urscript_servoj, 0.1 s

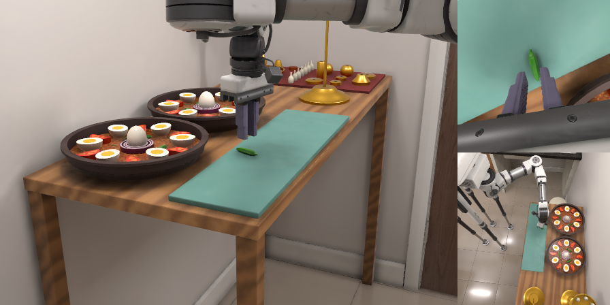R joints -50 95 101 124 -87 -78 -64, 632 -76 62, 1 0 -100, 17 99 0, 19. Torso joints 676. Base. Camera 75 839 411, 52 -78 -35, -84 -54 -2
servoj([-0.8678, 1.6522, 1.7616, 2.1608, -1.5258, -1.3687, -1.1211])
rq_move(211)
set_torso([0.676])
set_base([0.000, 0.000, 0.0000])

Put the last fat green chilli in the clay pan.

servoj([-0.8593, 1.6131, 1.8133, 2.1455, -1.4657, -1.3459, -1.1251])
